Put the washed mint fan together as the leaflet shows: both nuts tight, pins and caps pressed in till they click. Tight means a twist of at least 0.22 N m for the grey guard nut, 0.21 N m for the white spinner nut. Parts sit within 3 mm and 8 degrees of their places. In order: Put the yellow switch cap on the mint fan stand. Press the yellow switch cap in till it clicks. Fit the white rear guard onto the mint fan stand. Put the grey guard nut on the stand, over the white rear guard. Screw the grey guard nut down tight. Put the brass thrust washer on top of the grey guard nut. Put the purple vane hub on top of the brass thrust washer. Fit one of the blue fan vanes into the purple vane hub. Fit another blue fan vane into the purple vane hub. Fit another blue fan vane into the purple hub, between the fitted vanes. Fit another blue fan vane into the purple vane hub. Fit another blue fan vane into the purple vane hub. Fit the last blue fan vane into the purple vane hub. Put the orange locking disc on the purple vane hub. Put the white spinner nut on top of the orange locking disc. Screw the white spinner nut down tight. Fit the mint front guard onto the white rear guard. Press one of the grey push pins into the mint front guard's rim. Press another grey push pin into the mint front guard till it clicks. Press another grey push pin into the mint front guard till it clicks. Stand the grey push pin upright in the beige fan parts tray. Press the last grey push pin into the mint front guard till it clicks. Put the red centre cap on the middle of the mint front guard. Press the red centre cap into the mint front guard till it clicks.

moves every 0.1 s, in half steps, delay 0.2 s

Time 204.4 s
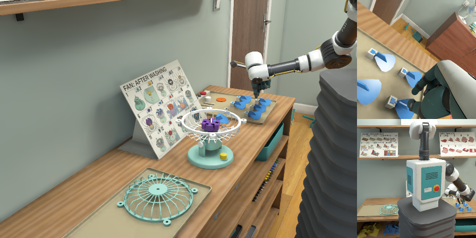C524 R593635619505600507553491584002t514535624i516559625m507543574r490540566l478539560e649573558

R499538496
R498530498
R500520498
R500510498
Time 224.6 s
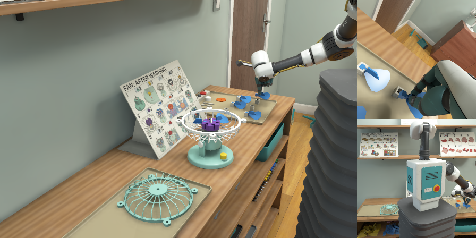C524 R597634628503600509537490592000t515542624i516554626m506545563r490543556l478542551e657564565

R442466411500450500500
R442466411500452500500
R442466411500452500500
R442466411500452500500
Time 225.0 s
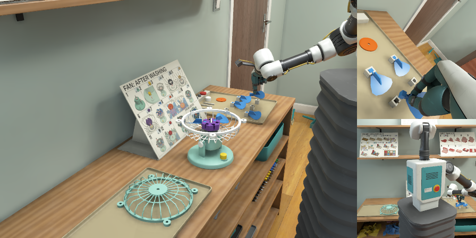C524 R585627610500599510504490599000t515542624i516554626m506545563r490543556l478542551e662562565

R442466411500452500500
R441464413500452500500
R443462414500452500500
R443460416500454500500
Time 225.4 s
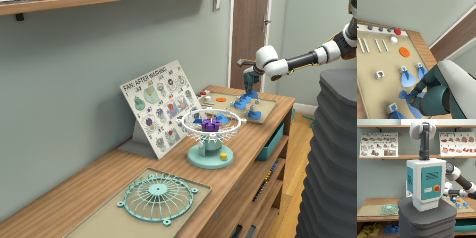C524 R573620592497599510469489594000t515542624i516554626m506545563r490543556l478542551e664567560

R443456416500454502500
R443456416500452502500
R443458416500452500500
R442466411500450500500
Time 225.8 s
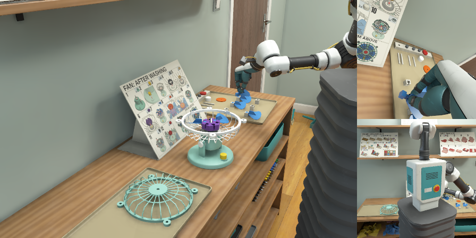C524 R562611575493599509439489579000t515542624i516554626m506545563r490543556l478542551e661575553

R442474409500450502500
R442484409502450502500
R440488409502450500500
R440494407500448500500
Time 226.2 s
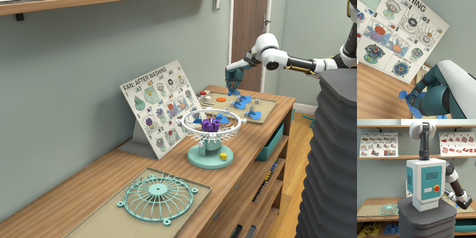C524 R551606559490599506418488556000t515542624i516554626m506545563r490543556l478542551e651588537

R440498409500448500500
R442502409500448502500
R446504412500450502500
R450504419500456502500
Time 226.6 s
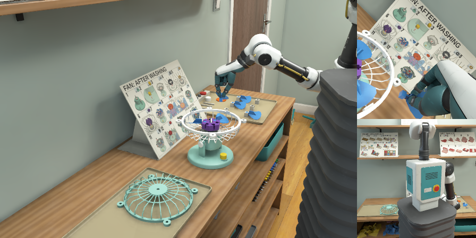C524 R537606538488599502402488518000t515542624i516554626m506545563r490543556l478542551e637595520

R458506431500462502500
R471508452500474502500
R483512470500484502500
R493520484500492500500
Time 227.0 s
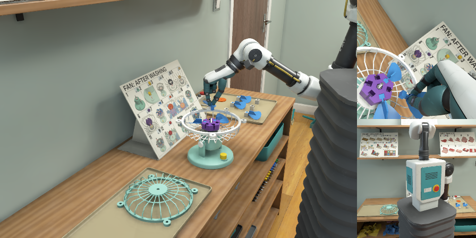C524 R528607525487599499401487493000t515542624i516554626m506545563r490543556l478542551e627595509

R497526493
R500520498
hold
hold
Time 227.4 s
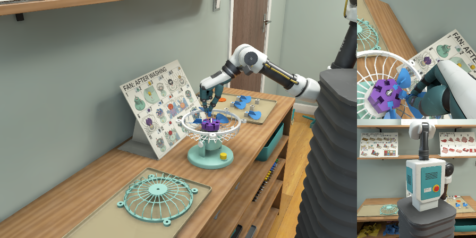C524 R526612522487599498402487488000t515542624i516554626m506545563r490543556l478542551e627595508

hold
R499500496500492500500
R495504495498486502500
R494504497
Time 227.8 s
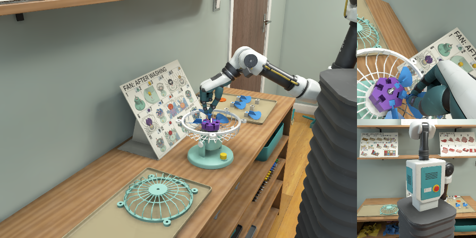C524 R526613522487599498402487486000t515542624i516554626m506545563r490543556l478542551e627595508

R498504498500496500500
R500502498
R501502496
hold
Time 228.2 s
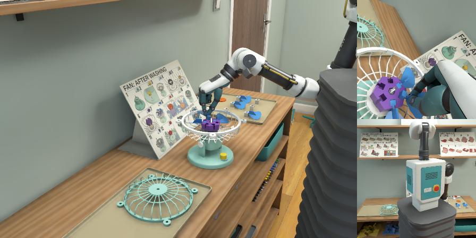C524 R525614522487599497403486481000t515542624i516554626m506545563r490543556l478542551e627595510

R500498498
hold
hold
R498496498
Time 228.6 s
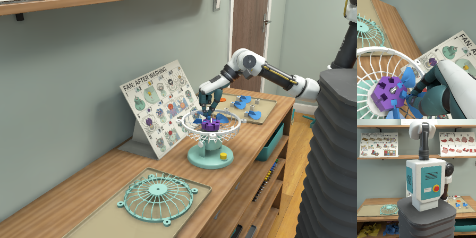C524 R526614522487599497403486481000t515542624i516554626m506545563r490543556l478542551e627595510

R496496497
R498500498500506500500
R502502498500510500500
R504506499500510500500
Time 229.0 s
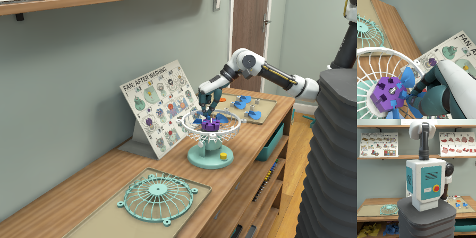C524 R525614522486599497403486482000t515542624i516554626m506545563r490543556l478542551e627595510

R502506498500508500500
R502508498
R500506498
hold
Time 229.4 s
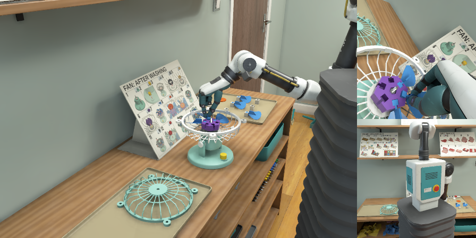C524 R526616522486599497402486488000t515542624i516554626m506545563r490543556l478542551e628596507

hold
hold
Rt501506498i501493498
Rt499500500i500499500
Rt500498500i500502500
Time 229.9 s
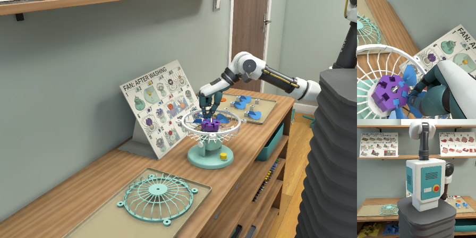C524 R526617522486599497402486488000t515541624i516554626m506545563r490543556l478542551e628596507

Rt500496500i499504500
Rt500496500i499505500
hold
hold
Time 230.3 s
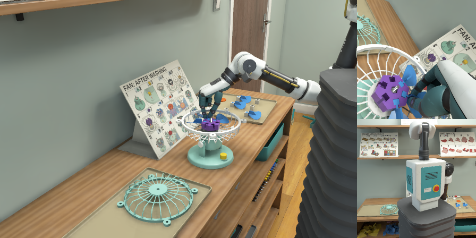C524 R526617522486599497402486488000t514537624i516558626m506545563r490543556l478542551e628596507

hold
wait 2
R500492498
R500480498
R502472498t501499500i500499500m500499503r500499502l500499502
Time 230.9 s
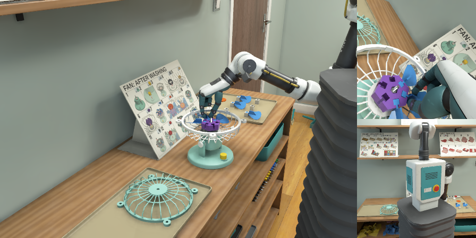C524 R526616522486599497402486488002t514536625i515560626m506545563r490543556l478542551e628596507

R502472500m500500504r500499504
R510476512500496498500m500498505r500497505l501498505
R523480531501490496500m500499507r500499506l501499503
R535482551503482496500m500500505l501498503
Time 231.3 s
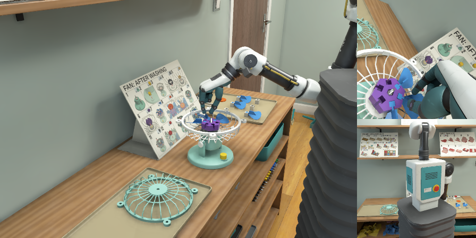C524 R527611524487599497402487486001t515535625i516559626m507543568r490540561l478540555e627595510

R544486566501478496500m500501504r500501503l501499503
R550486571501476496500r500500502
R552492571501474496500m500500502r500500502l500500502
R552498571500472498500
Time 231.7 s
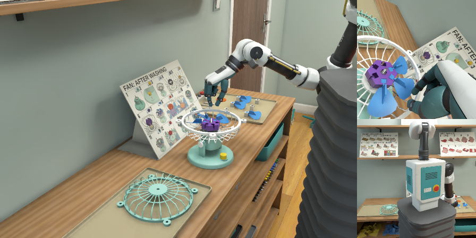C524 R537609538490599497405490471002t515535625i516559626m507544573r490540565l479539558e638588537

R553504573500472498500l500500501
R555514576500470498500
R558522578500466498500
R559534585501464496500
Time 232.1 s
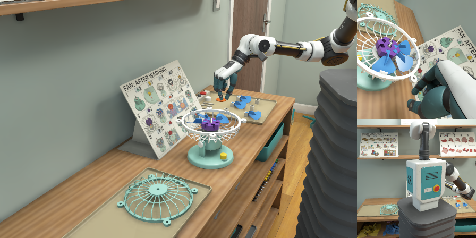C524 R548611553493600496413492451002t515535625i516559626m507543574r490540566l479539559e650562567

R558544589503462496500
R561552587502462498500
R565556588502462498500
R567556586503466496500
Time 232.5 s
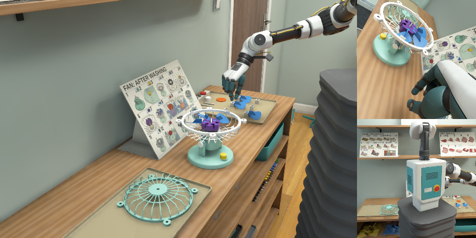C524 R560620570495600496427494432002t515535625i516559626m507543574r490540566l479539559e651543577

R568552582503472496500
R564546579505480497500
R559540572505486497500
R550532558505490495500
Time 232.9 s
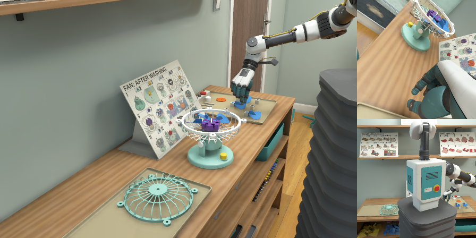C524 R574631588497600497442496419002t515535625i516559626m507543574r490540566l479539559e649549575

R538524544505494497500
R523512527
hold
hold
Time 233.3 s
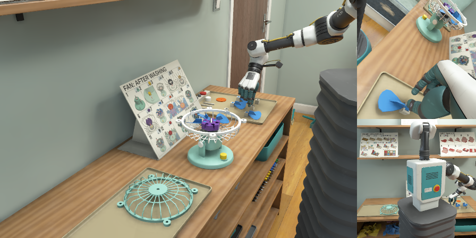C524 R582637598499600499446499416002t515535625i516559626m507543574r490540566l479539559e646553574

hold
R500500498
R500512498500498498500
R501526496500496498500
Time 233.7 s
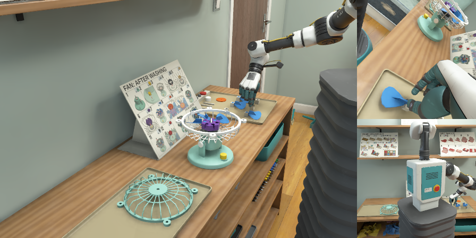C524 R582637598499600500446499416002t515535625i516559626m507543574r490540566l479539559e646553573

R499530494
R499526494
R501518496
R501512496
